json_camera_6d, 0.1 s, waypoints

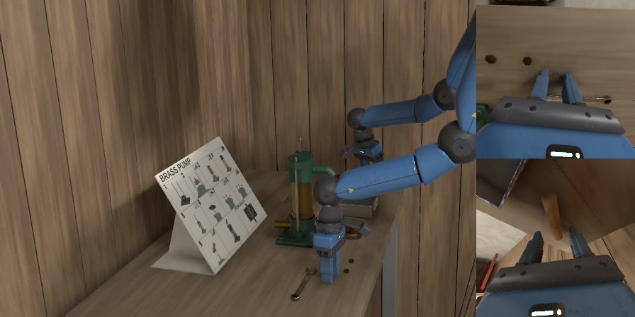R 474 54 2074, 34 83 43, -56 -19 81, 52. L 231 293 1495, 6 96 27, -51 27 -82, 30. Base. Camera 1497, -6 -96 -27
{"right": {"position": [0.474, 0.054, 2.074], "rotation": [-0.757, 0.518, -0.398, -0.557, -0.192, 0.808], "gripper": 0.052}, "left": {"position": [0.231, 0.293, 1.495], "rotation": [0.859, 0.089, -0.504, -0.508, 0.266, -0.819], "gripper": 0.030}, "base": [0.000, 0.000, 0.000]}

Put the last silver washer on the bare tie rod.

{"right": {"position": [0.473, 0.054, 2.074], "rotation": [-0.757, 0.519, -0.398, -0.556, -0.192, 0.808], "gripper": 0.052}, "left": {"position": [0.231, 0.295, 1.496], "rotation": [0.857, 0.087, -0.508, -0.512, 0.270, -0.816], "gripper": 0.011}, "base": [0.000, 0.000, 0.000]}
